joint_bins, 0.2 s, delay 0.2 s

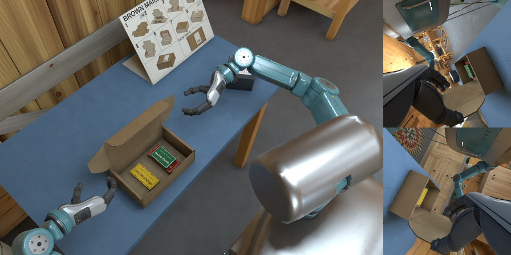R joints 60 53 -42 94 126 -63 -135, 554 -177 1013, 68 60 -42, -67 75 0, 62, tips 15 8 125, 21 86 125, 4 86 125. L joints 42 34 -1 96 102 -90 -125, 539 214 1013, 70 -58 -42, 64 77 0, 62, tips 15 -8 125, 21 -85 125, 4 -85 125. Torso joints 259. Base. Camera 119 324 1823, 36 -44 -82, -74 -67 3

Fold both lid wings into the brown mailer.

133 117 124 118 123 127 128 165 128 128 128 128 128 128 128 128 128 144 122 117 105 126 122 116 165 128 128 128 128 128 128 128 128 128 128 128 128 128
